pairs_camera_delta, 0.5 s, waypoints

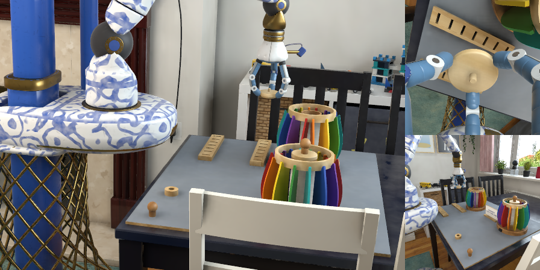R 195 -128 1932, -4 95 31, -27 28 -92, 51, tips 0 -32 146, 28 17 146, -30 18 146. Base. Camera 640, 4 -95 -29

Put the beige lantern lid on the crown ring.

position x=+93 y=+12 z=-88 rotation rx=-0.1 ry=-0.1 rz=+0.1 grip=-15 thumb thumb_x=+0 thumb_y=+25 thumb_z=-10 index index_x=-31 index_y=-18 index_z=-17 middle middle_x=+32 middle_y=-19 middle_z=-17 | base forward=+0 left=+0 turn_left=+0.0
